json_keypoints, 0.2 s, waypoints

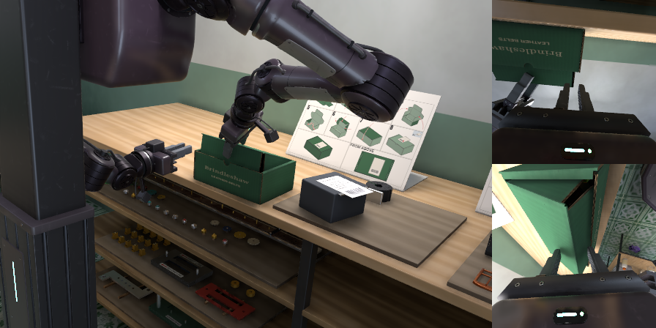R 408 10 923, 38 50 -78, -90 -1 -44, 52. L 332 119 903, 100 1 8, -1 100 0, 16. Base. Camera -464 -748 1282, 73 60 -33, 65 -75 8
{"right": {"points": [363.2, -50.0, 1016.9, 440.8, 10.4, 939.2, 375.9, 9.7, 907.4]}, "left": {"points": [212.6, 117.7, 892.7, 332.0, 137.3, 902.8, 332.4, 101.1, 902.7]}, "base": [0.0, 0.0, 0.000]}

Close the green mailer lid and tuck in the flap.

{"right": {"points": [373.0, -50.9, 1020.9, 435.5, 9.2, 930.5, 366.3, 8.5, 910.8]}, "left": {"points": [212.4, 117.9, 892.7, 331.8, 137.4, 902.9, 332.2, 101.3, 902.8]}, "base": [0.0, -0.1, 0.000]}
